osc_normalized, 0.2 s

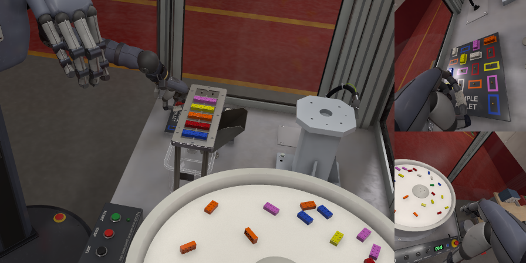R 611 -11 1381, 0 0 -100, 100 0 0, 96, tips 15 -12 123, 21 106 124, 4 106 125, -13 107 122, -28 104 102. L 175 578 774, -1 -2 -100, -36 -93 2, 16, tips 17 -25 107, 18 -67 108, 6 -45 63, -10 -43 56, -22 -42 51. Base. Camera 1146 -297 1721, -55 56 -62, 68 73 6

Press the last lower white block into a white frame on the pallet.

[0.000, 0.000, 0.000, 0.000, 0.000, 0.000, -1.00, 0.000, 0.000, 0.000, 0.000, 0.000, 0.000, 0.000, 0.000, 0.000, 0.000, 0.000, 0.000, 0.000, 0.000, 0.000, 0.014, 0.053, 0.051, -0.087, 0.044, -0.134, 0.98, 0.000, 0.000, 0.000, 0.000, 0.000, 0.000, 0.000, 0.000, 0.000, 0.000, 0.000, 0.000, 0.000, 0.000, 0.000, 0.000, 0.000, 0.000]
